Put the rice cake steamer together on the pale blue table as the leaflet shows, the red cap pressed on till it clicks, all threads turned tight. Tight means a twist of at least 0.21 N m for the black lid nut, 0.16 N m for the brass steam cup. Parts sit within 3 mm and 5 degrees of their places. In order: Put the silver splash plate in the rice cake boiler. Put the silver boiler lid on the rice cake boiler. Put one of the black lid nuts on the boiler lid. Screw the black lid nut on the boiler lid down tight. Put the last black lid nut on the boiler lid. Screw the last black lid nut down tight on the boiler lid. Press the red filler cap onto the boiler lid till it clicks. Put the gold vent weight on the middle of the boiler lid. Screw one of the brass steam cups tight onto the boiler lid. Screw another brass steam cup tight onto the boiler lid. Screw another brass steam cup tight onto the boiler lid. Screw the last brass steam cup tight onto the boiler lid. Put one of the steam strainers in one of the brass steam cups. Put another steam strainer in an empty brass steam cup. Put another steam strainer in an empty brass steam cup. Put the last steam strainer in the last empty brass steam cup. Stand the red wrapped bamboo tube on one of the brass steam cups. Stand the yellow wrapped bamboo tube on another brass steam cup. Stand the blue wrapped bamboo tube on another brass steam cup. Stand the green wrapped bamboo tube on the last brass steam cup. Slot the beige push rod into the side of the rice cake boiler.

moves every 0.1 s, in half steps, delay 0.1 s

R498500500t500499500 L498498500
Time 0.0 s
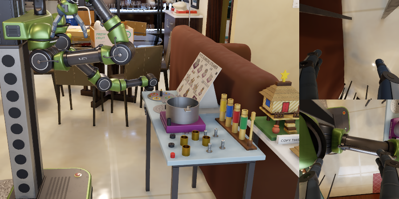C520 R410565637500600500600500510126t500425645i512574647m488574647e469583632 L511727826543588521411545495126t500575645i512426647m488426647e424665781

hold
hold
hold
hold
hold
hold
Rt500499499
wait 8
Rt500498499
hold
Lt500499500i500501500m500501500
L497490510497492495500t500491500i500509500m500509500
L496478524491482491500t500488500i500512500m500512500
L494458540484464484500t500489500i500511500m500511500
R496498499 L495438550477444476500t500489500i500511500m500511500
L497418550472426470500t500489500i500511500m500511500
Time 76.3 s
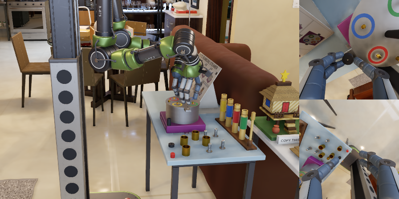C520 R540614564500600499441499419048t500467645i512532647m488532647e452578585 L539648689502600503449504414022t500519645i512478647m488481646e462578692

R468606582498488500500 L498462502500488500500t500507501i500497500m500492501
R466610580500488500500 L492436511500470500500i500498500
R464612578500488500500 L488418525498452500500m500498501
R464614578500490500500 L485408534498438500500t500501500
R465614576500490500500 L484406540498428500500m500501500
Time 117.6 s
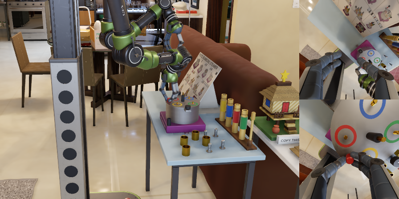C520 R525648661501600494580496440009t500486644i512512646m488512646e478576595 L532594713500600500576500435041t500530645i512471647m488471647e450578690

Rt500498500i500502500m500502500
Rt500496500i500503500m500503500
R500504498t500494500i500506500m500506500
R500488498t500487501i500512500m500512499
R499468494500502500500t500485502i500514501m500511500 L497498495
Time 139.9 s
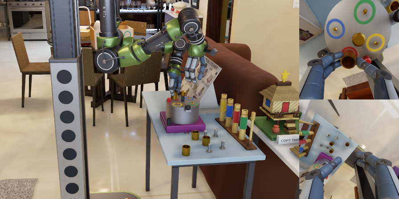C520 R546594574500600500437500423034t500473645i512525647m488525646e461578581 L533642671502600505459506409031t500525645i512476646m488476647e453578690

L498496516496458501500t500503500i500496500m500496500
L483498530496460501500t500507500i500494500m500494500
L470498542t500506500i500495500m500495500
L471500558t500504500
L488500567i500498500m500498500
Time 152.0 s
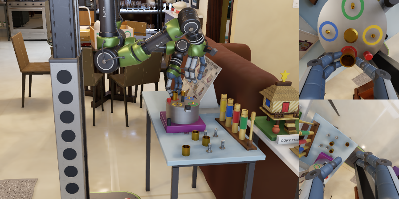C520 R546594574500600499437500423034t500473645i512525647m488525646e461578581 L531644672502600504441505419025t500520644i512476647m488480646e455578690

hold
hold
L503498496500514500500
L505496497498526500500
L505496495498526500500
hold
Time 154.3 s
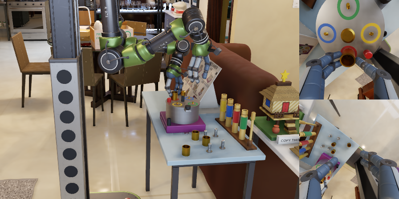C520 R551595577500600499437499423055t500463645i512535647m488536646e465578580 L532643672503600503432504427030t500522645i512473647m488477647e457578690

R539614564498502500500 L500482498500496498500t500508500m500493500
R532622567498502500500 L502464502500490500500m500493500
R524626568498502500500 L512444514498472500500t500505501m500496500
R520628568498504500500 L528430530498452500500
R519630565 L541424551496432497500
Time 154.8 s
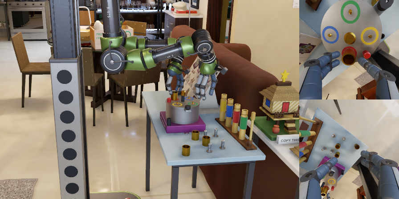C520 R561621591498600498436497423056t500463645i512536647m488536646e466578581 L534637672503600503439504421044t500531645i512470647m488469647e457578690

R519632561498504498500 L546420572496422497500
R518634557 L543420589496418499500
R514634553498504500500 L539422603498418500500
R513628546 L532424612498420500500
R511620538 L527424619498422500500
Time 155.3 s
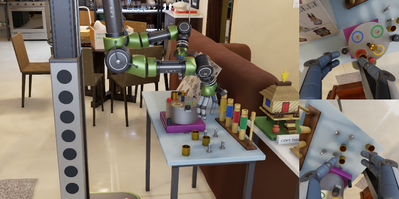C520 R565649603497600496434495425056t500463645i512536647m488536646e472578582 L543621688502600502490502400045t500532646i512470647m488469647e460578692

R508596527500502498500 L522426623498422500500
R504572515 L516428624500424500500
R501542506500502498500 L512428625500426500500
L508430624500428500500
L504434620500432500500
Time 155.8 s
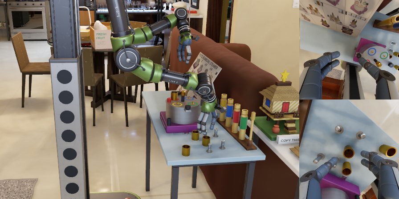C520 R567666607497600496433495426056t500463645i512536647m488536646e478577583 L548606714501600501544501410045t500532646i512470647m488469647e465577697

L502438609500438500500
R498498500 L501448587500450500500
L501462563500464500500
L501476535502478500500
hold
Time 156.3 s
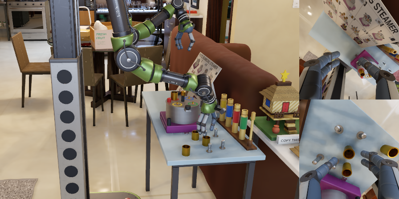C520 R567666608497600496433495426056t500463645i512536647m488536646e478577583 L549596733500600500574500432045t500532646i512470647m488469647e470576702

hold
hold
hold
hold
hold
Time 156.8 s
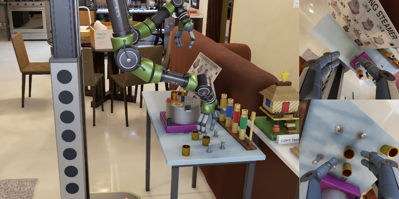C520 R567666607497600496433495426056t500463645i512536647m488536646e478577583 L549594735500600501577501436045t500532646i512470647m488469647e470575703

hold
hold
R498500498 L500500498
hold
hold
L498498500
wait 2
R498508500t500505500i500495500m500495500
R498522502
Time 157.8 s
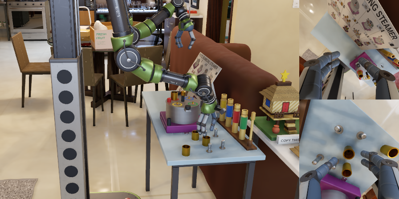C520 R567666607497600496433495426055t500463645i512535647m488536646e478577583 L550594735500600501577501436045t500532646i512470647m488469647e471575703

R498536502t500505500i500495500m500495500
R498546500t500505500i500495500m500495500
R500544498t500505500i500495500m500495500
R498536498t500505500i500495500m500495500
R498520500t500505500i500495500m500495500
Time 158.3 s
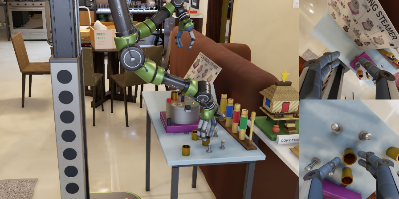C520 R567675608497600496433495426039t500472645i512528647m488528646e482576584 L550594735500600501577501436045t500532646i512470647m488469647e471575703

Rt500505500i500495500m500495500
R496502499t500505500i500495500m500496500
Rt500505500i500495500m500496500
Rt500499500i500500499m500495500
Rt500502499i500498499m500499500
Rt500508498i500494499m500496499
Rt500514496i500490498m500493498
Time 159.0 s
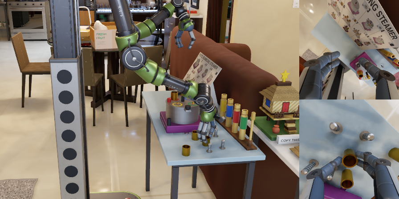C520 R567676608497600496433495426030t500476645i512523646m488523647e483576584 L550594735500600501577501436045t500532646i512470647m488469647e470575703

Rt500512496i500491498
Rm500492498
hold
Rt500510497i500490497
R498490500500496500500
R500474502500490500500
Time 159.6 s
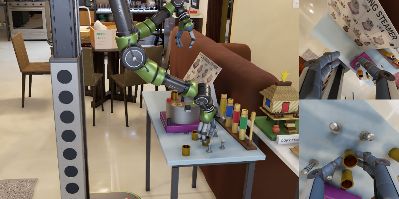C520 R567676608497600496433495426028t500478645i512523647m488522647e483576584 L550594735500600501577501436045t500532646i512470647m488469647e471575703

R499452508502478500500
R498432516502460500500
R494420525502442500500t500511497m500491497
R493414535502428502500t500512496i500489497m500490497
R489414547504420503500t500514495i500487496m500489496
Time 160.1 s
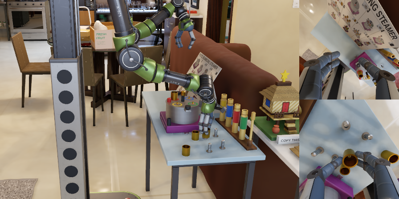C520 R567665611498600496453496412028t500478645i512523647m488522646e480576584 L550594735500600501577501436045t500532646i512470647m488469647e471575703

R487412559504418503500t500515495
R483410572504416501500
R479408586502416500500
R475412599502416498500
R471418611502416498500
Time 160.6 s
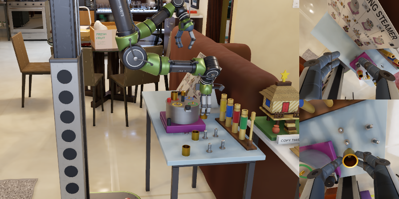C520 R564647625500600497511497401027t500478645i512523647m488522646e483576586 L550594735500600501577501436045t500532646i512470647m488469647e471575703

R468426621502418498500
R465436626502418500500
R465448630500418500500
R465464628500416500500
R466480622500416498500
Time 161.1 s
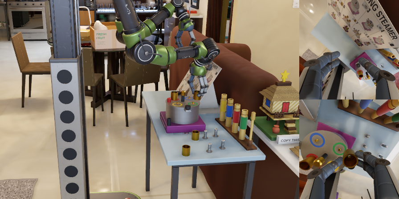C520 R557633653504600498569496428027t500478645i512523647m488522646e492572598 L550594735500600501577501436045t500532646i512470647m488469647e470575703

R469494615498416500500
R473510599498418500500
R478526582498422500500
R482536556498436500500
R489538531500454500500
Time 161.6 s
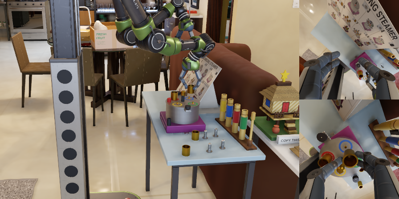C520 R553636673505600499597495477027t500478645i512523647m488522646e502562614 L550594735500600501577501436045t500532646i512470647m488469647e470575703

R492530511500472500500
hold
hold
hold
hold
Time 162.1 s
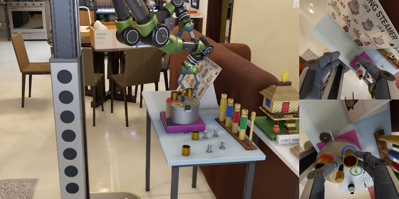C520 R552640675505600499599495489027t500478645i512523647m488522646e504560618 L550594735500600501577501436045t500532646i512470647m488469647e470575703

hold
hold
hold
R499498496
hold
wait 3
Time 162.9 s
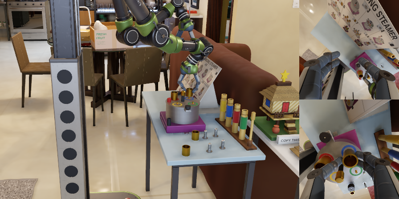C520 R552640675505600499599495489027t500478645i512523647m488522646e504560618 L550594735500600501577501436045t500532646i512470647m488469647e470575703

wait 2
R496498497502500498500
R496500497505500497500
R496502497505500497500
R498504498505500497500
R498504498
R498506498
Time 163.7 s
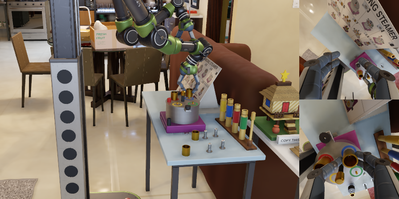C520 R552640675507600502599493489027t500478645i512523647m488522646e503561616 L550594735500600501577501436045t500532646i512470647m488469647e470575703

R498506498
R498510498
R498510498
hold
R498502498t500513496i500486496m500488497
